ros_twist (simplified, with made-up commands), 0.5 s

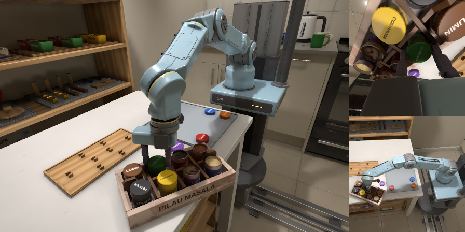R 773 49 68, 11 5 -99, 42 -91 0, 46. Base. Camera 1078 299 400, -72 -52 -46, -56 82 -3

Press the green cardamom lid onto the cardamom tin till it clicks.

twist: {linear: {x: 0.000, y: 0.000, z: -0.013}, angular: {x: 0.00, y: -0.01, z: 0.00}}
gripper: {position: 0.037}
cmd_vel: {linear: {x: 0.000, y: 0.000}, angular: {z: 0.000}}
